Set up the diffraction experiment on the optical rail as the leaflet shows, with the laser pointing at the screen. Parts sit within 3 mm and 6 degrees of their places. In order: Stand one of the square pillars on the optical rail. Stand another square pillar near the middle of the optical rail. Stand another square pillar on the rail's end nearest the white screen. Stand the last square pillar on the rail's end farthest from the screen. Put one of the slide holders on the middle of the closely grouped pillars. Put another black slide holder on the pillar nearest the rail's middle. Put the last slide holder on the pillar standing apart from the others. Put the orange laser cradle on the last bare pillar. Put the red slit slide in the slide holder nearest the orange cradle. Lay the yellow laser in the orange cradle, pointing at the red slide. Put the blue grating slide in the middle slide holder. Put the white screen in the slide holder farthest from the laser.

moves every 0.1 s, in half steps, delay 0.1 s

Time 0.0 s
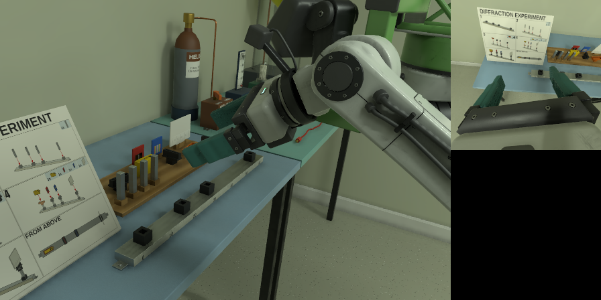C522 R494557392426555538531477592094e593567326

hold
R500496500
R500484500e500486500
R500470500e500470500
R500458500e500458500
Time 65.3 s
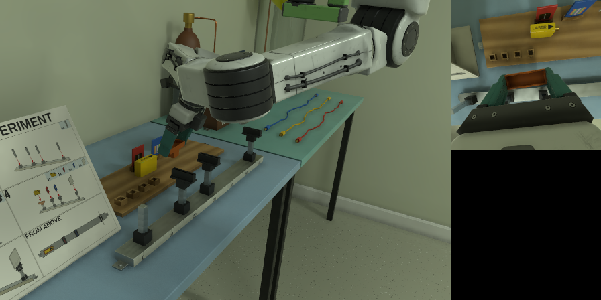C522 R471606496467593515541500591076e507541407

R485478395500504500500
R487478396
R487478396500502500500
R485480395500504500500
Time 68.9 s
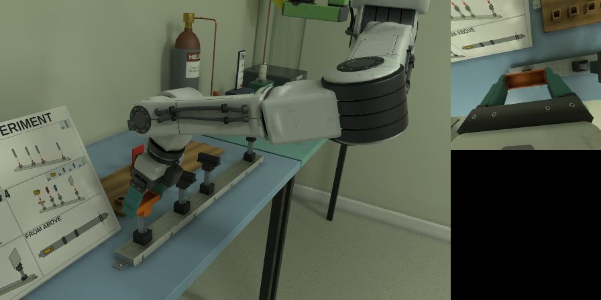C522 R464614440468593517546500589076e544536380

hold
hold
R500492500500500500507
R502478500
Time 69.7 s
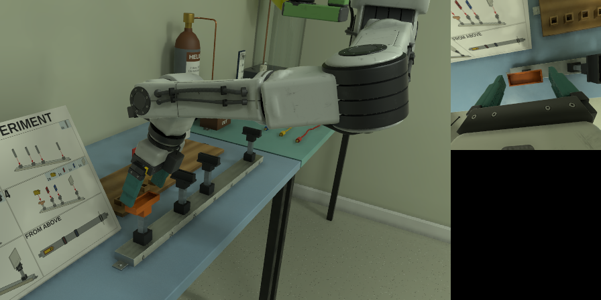C522 R463605442468594515543500590091e543531380

R499492504e504536503
R500500502500498500460e506542503
R494494521497488495460e475516512
R489486549496474489460e433496532
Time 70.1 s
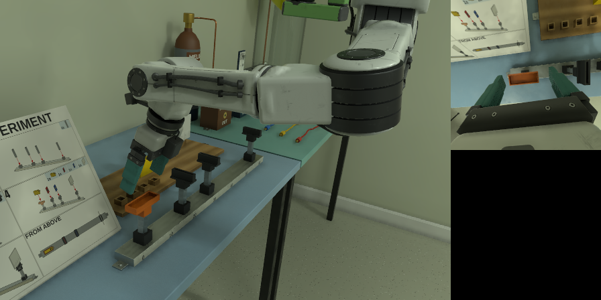C522 R463602443469594514541500591091e542534381

R485488566495466485500e412484542
R485500568495464485500e410504554
R487506569497464483460e420528558
R486508571497466483460e425532561
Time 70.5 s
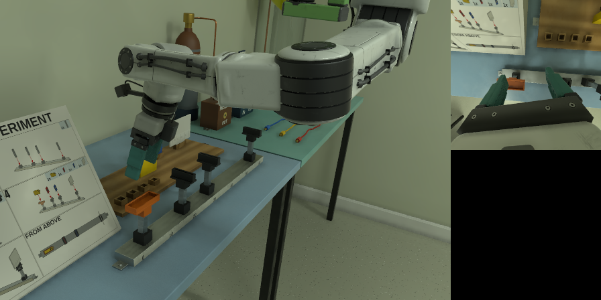C522 R460600455476597505520500598074e527534389

R486506571499466484460e429518564
R486506571499464484466
R486508571501464484500
R486508573503466484500
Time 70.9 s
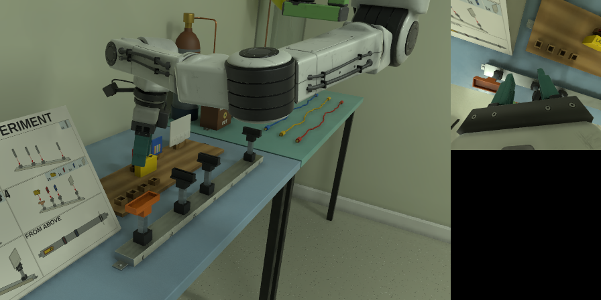C522 R457602470488599499494500600044e511538403

R486506571503466484500
R488506573505466485500
R486506573505464485500
R486506573507464485500
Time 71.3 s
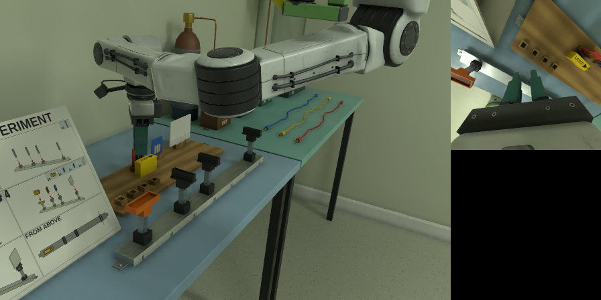C522 R454603485500600500469500595022e501542417

R486506575507466487500
R486506575509466487500e474512560
R486506575509466487500e479510557
R486506575510464488500
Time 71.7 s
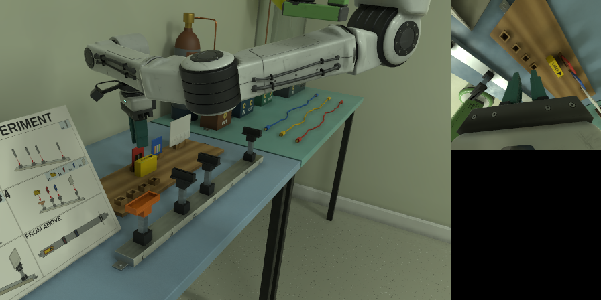C522 R451605501511599506446500584022e494545431

R485506577512464488500
R481506576512464490500
R483506576512466490500
R483506576514466490500
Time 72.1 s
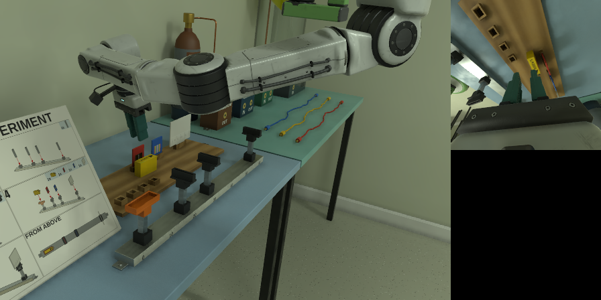C522 R448606517516597518426500567022e491549443

R483516566514470492500
R486532552511474494500
R492538533507484497500e504518519
R497536514
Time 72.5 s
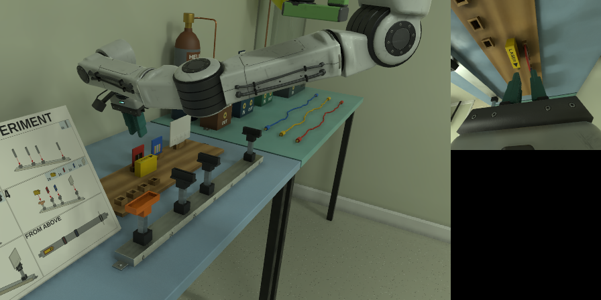C522 R444610531517594530413500549022e490554453

R500522502
hold
hold
hold
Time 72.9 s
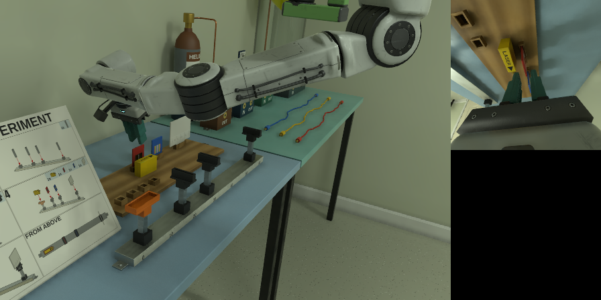C522 R444615533517593532412500547022e491556454

R500508498
R500516498
R502528500
R502532500500500500478
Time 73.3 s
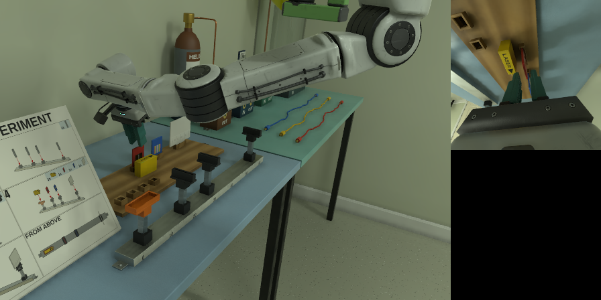C522 R444618533517593532412500547022e491557455

R500530500
R500522500
hold
R500502498
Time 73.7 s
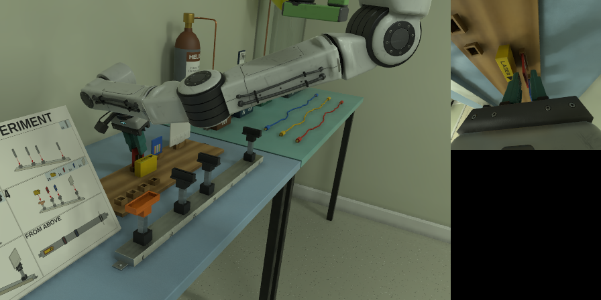C522 R444623533517593532412500547021e492560456

hold
hold
hold
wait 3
R500484500
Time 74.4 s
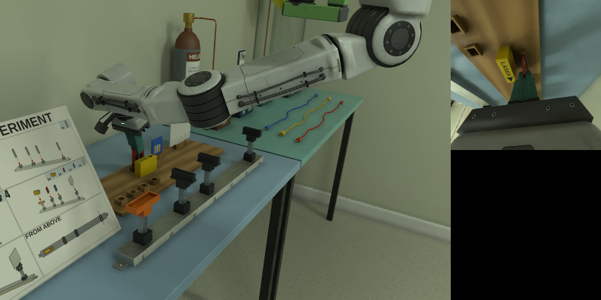C522 R444624533517593532412500547002e492560456

R502464500
R505440495498494502500
R509426485498488500500e495468460
R520432469500478500500e504478436
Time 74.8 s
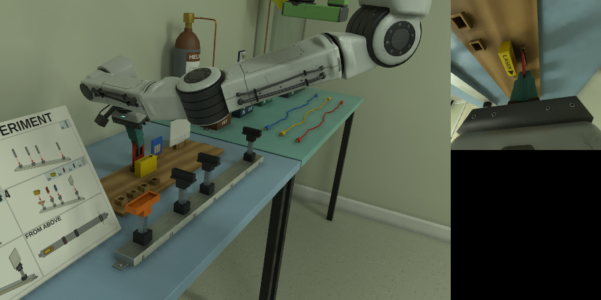C522 R445617532516594531411500545002e492557454

R529452457500466498500e517494420
R532468451500462498500e528508418
R532476449500462498500e529506424
R532482449500460500500
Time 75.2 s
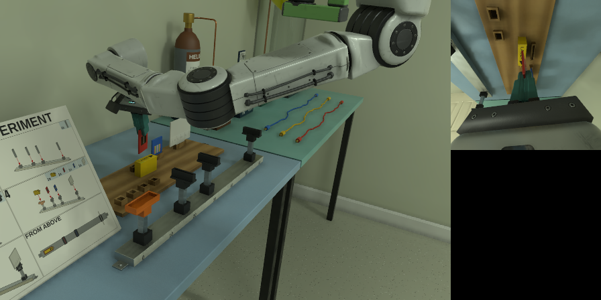C522 R450605524509594534403500525002e494555438

R532482449500460500500
R532482449500462498500
R532482449500462498500
R532482449500460500500
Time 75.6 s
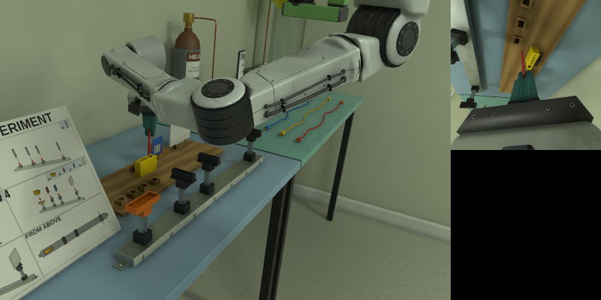C522 R456602513498594535400500496002e502557424

R532480449500460500500e537496444
R533480447500462498500
R533480447498462498500
R533482447498460500500
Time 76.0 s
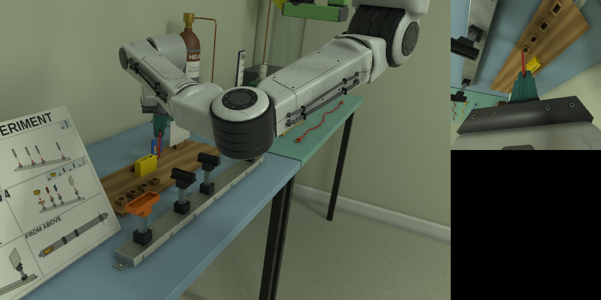C522 R463598502488593534405500467002e510557412

R533482447500460500500
R533482447500462500500
R533482447500462500500
R533480447500460500500
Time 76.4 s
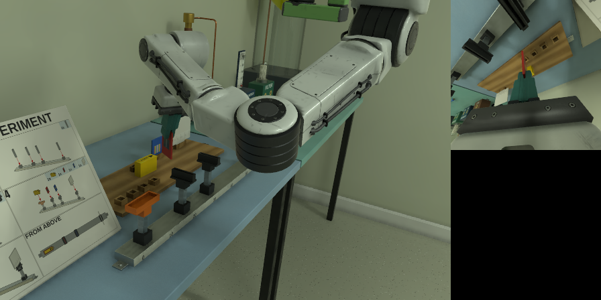C522 R470594491479593529419500442002e519558402

R533480447500460498500e539492465
R533482447500462498500
R532484449498464500500
R526496458498470500500
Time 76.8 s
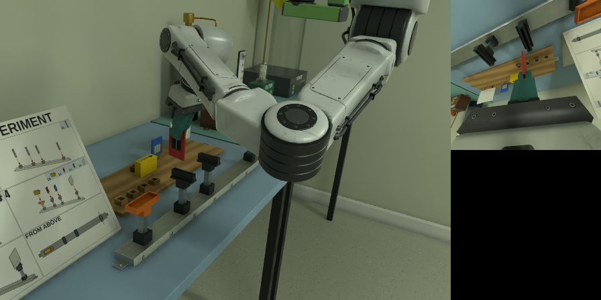C522 R477590480472593522439500421002e528557395

R520512469500478500500
R511522484500488498500
R503524494
R500516500
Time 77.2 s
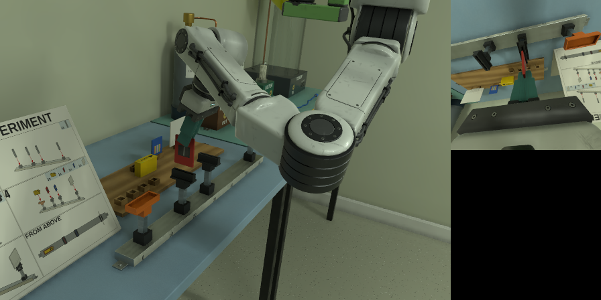C522 R481591473469594517453500412002e535559392

R500506500
hold
hold
R500500502500500502500
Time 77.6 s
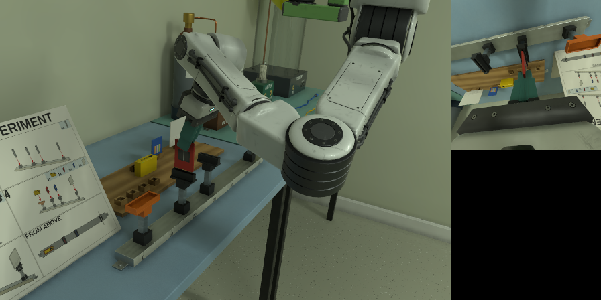C522 R481594473469594516453500412002e535560392

R500504502502500502500
R500508502502500502500
R500510500
R500510500
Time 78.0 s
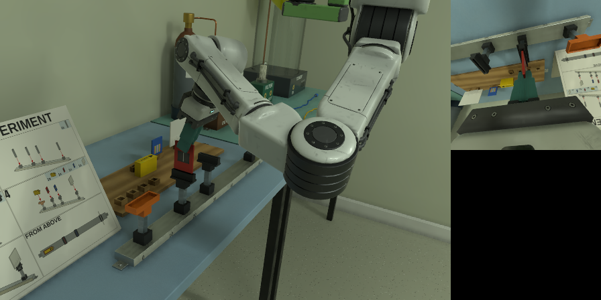C522 R481595473468593517453500412002e536561392

R502510500
R502510500
R500512500
R500512500
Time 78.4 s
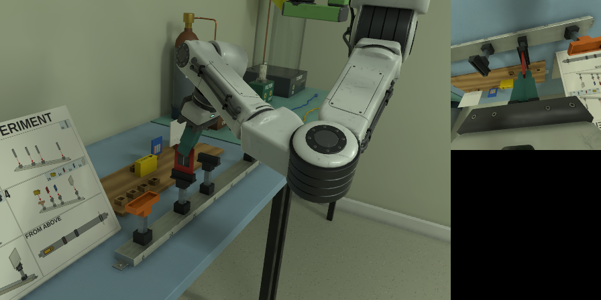C522 R481597473468593517453500412002e537563392

R500510500
R500508500
hold
hold
R500500500
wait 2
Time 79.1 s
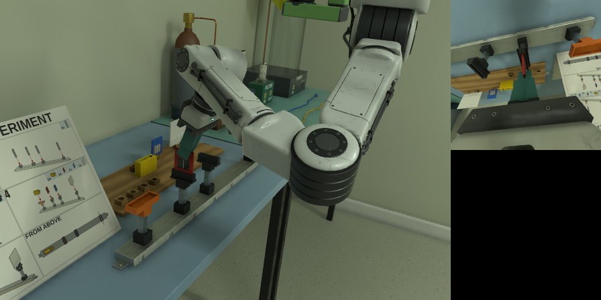C522 R481599473468593517453500412002e538564392

hold
R500500500500500500510
hold
hold
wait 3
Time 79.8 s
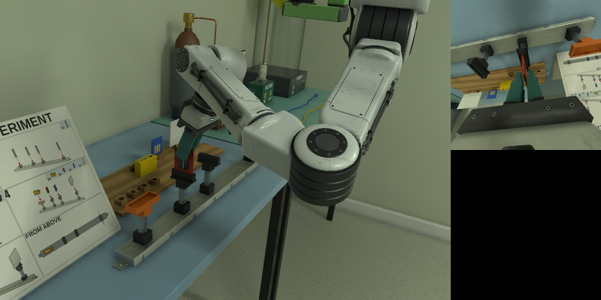C522 R481599473468593517453500412012e538564392

R500494500500500500507
R500480500
R499464504500502500500
R495448513498510498500
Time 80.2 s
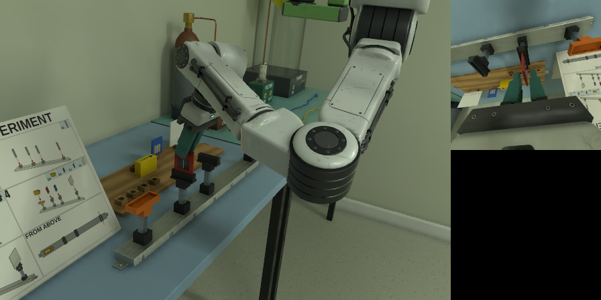C522 R481596473468593517453500412019e538563392

R489446524495518493518
R483466533492528488500
R482494541490534488500
R482512541490536488500
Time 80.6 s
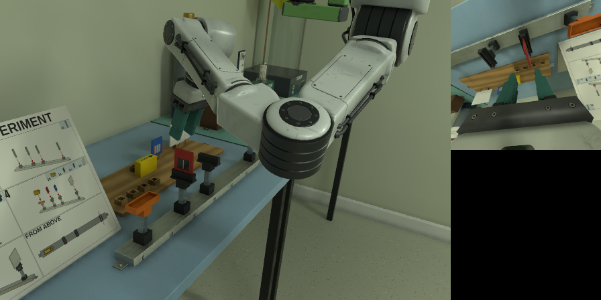C522 R479588479476596518440500420037e527555395

R480520541490534488500
R480524541488534490500
R480526541488536490500
R480526541487536491500e448480549
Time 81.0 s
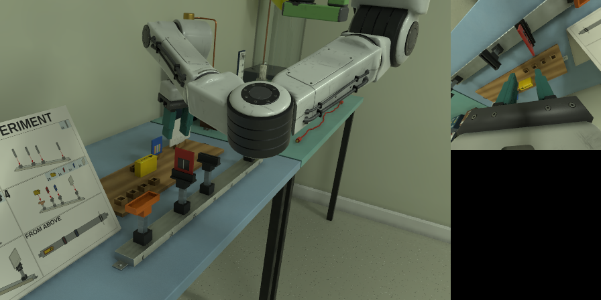C522 R474592487489598514421500438037e515552404

R478526539487534493500
R480526539485534493500
R478524539485536493500
R478524539485536495500
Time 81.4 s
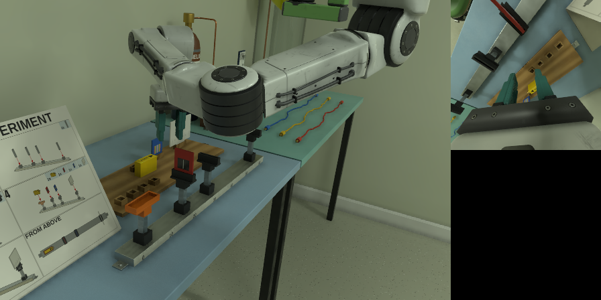C522 R470598496498600505408500461037e504549415

R478526539484536497500
R476526538484534497500
R476524538484534497500
R476522538484536499500
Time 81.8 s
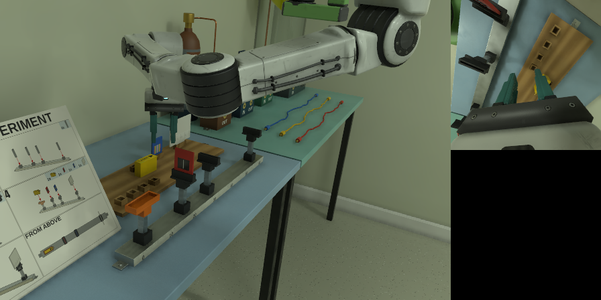C522 R465604504501600494401500486037e495546429

R476524538484536501500
R474524538485534501500
R474524538485534503500e479484567
R472524537485536503500
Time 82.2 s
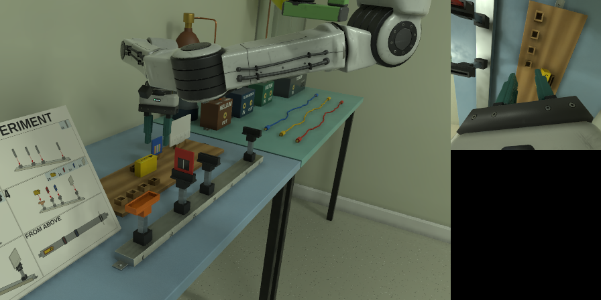C522 R460609512498598482401500512037e490544443

R472524539485536505500
R472522539485534505500
R474522538484534507500
R475524536486532508500
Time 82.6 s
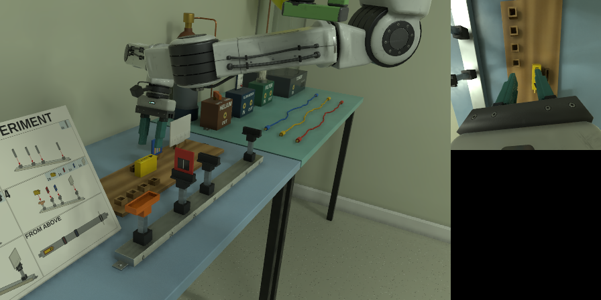C522 R454614520489596472407500537037e486542458

R480526529491526506500
R489530516495514503500
R497528506
hold
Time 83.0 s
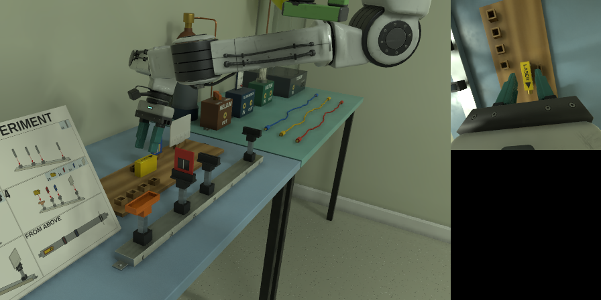C522 R450620525482593469414500551037e486543468

hold
hold
R500508500
R500518500500502500500
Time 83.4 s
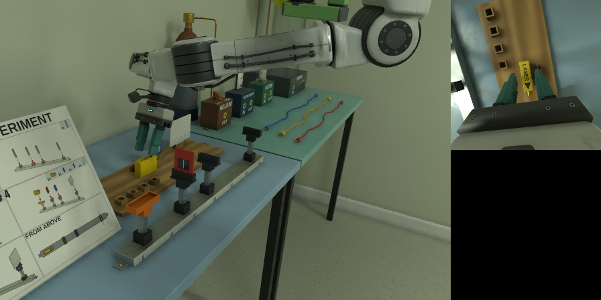C522 R450621526481593469414500551037e487544468

R502528498
R500532498500500500477
R500528500e502510509
R500520500
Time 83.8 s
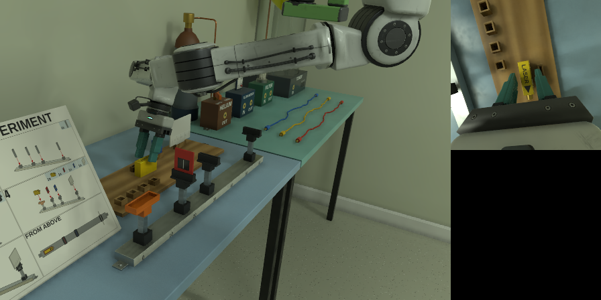C522 R450627525481593469414500551037e487547469

R500510500
hold
hold
hold
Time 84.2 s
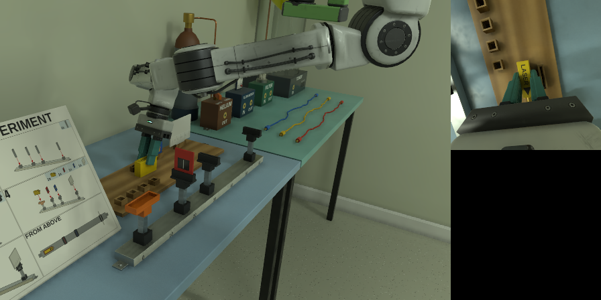C522 R450629525481593469414500551021e488548470

R502486498
R501472494
R503458474500500500490
R508454449
R513456423500498500500
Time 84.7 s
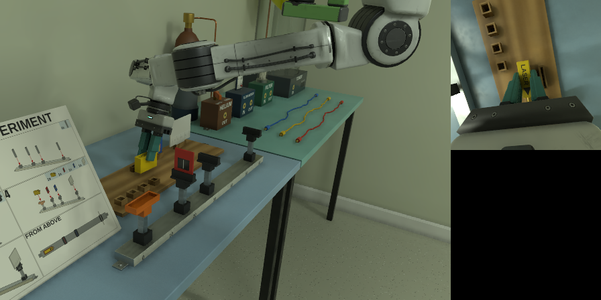C522 R451625523481593469414500551021e487545466

R516464405e504470405
R516466397
R518466397498498500500
R518466397
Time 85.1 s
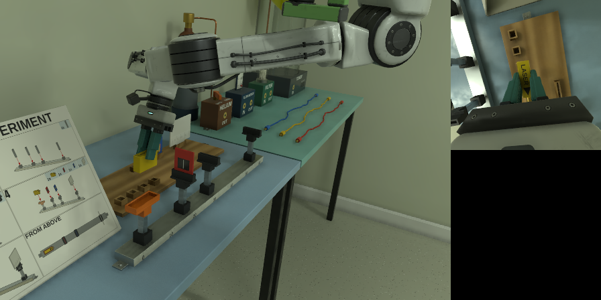C522 R454616505481593469414499551021e488539447

R516468397500496500500
R516468397e541490402
R517468399e549502405
R517466399498498498500e554506409
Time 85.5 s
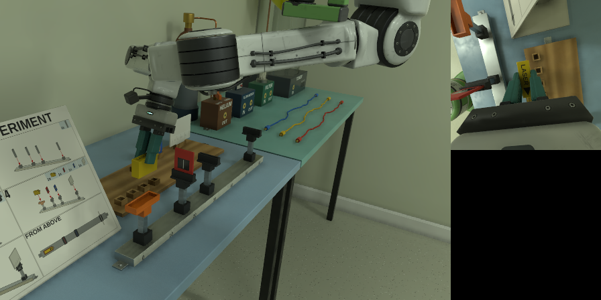C522 R457610483482593469413499549021e495535425

R515468399e560506412
R515468399500498500500e565506417
R517466399e568500423
R517466399498498500500e571500426
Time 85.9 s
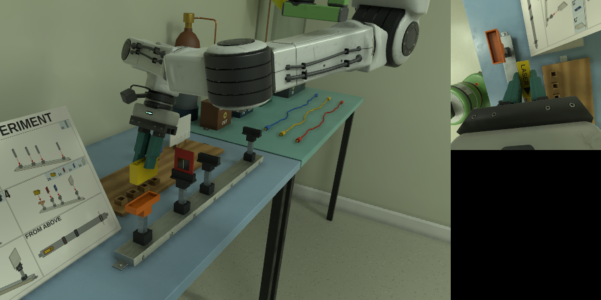C522 R460603461482593469412500548021e507537406

R514470405
R512490425500498500500
R507506451e534482470
R505520476e514492489
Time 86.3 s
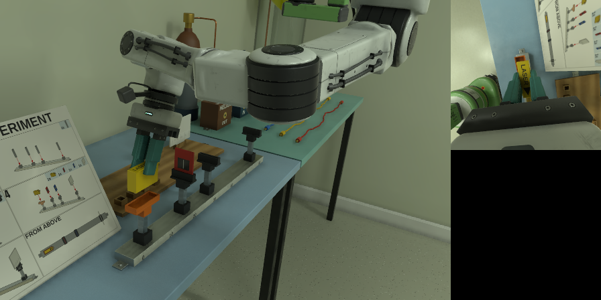C522 R463597442483593468412500547021e521536393

R502522492e502504500
R500516500e500504500
Re497504504
hold
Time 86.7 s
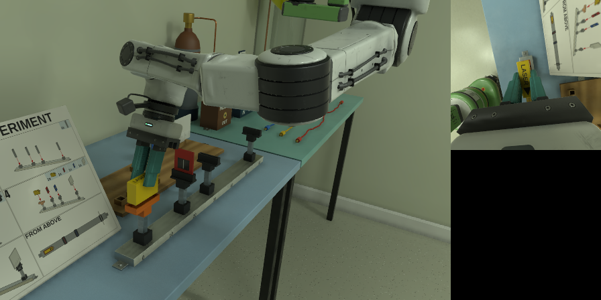C522 R464602439483593468412500547021e523535392

hold
hold
R502500500
R502504498500498498500
R502506498
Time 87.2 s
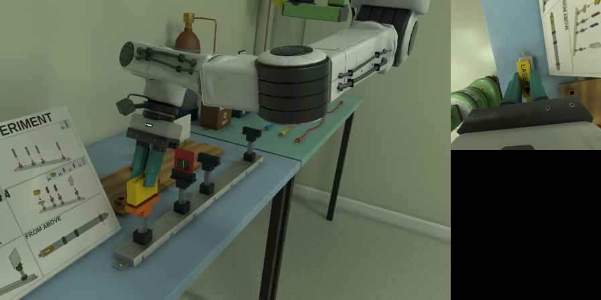C522 R464602439483593468412500547021e523536392

R500508500
R500508500
R500508500
R500508500
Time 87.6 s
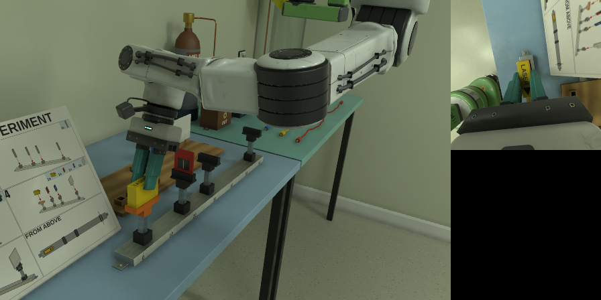C522 R464603439484593468411500546021e523537392

R500508500
hold
R500502500
hold
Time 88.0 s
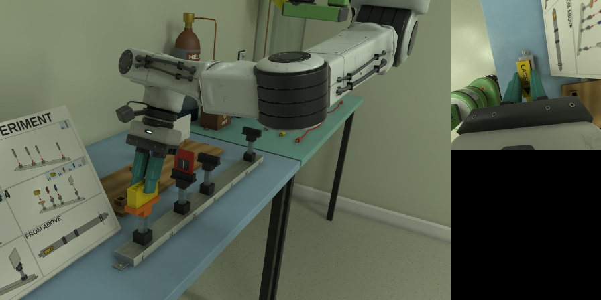C522 R464605439484593468411500546021e523538392

hold
R500500500
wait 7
R500500500500500500510
R500500500500500500508
hold
hold
hold
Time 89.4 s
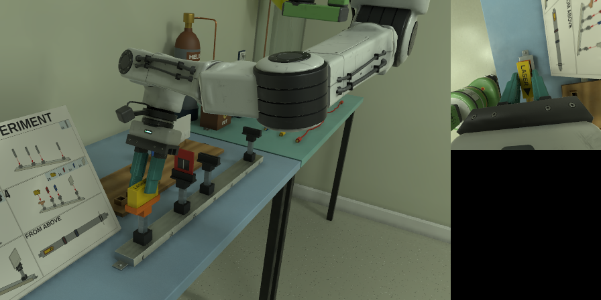C522 R464605439484593468411500546030e523538392

hold
R500496500500500500507
R502484500
R502468502
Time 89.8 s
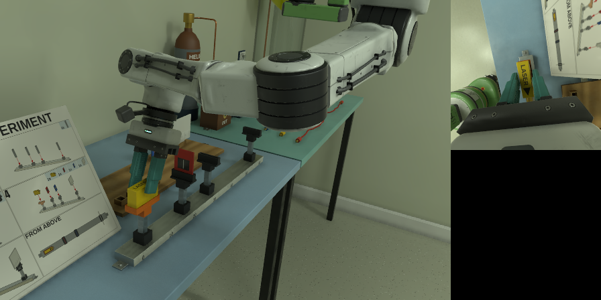C522 R464605439484593468411500546029e523538392

R501446506502500498500e496480501
R498430520505500497487e491492506
R496434550509500496500e474502521
R494452582511500494500e454508538
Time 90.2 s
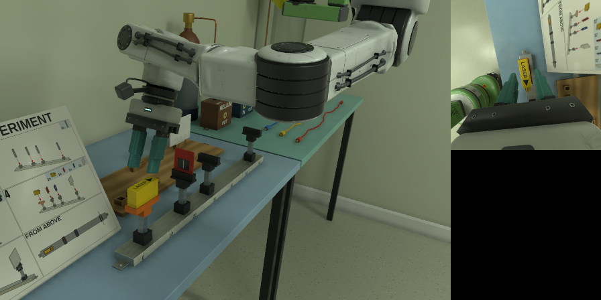C522 R464593442485594470411500546036e522535392

R493482600516500493500e443508552
R491508608518500491500e442504556
R491522610518500491500e447504555
R491526610518500491500e448504561
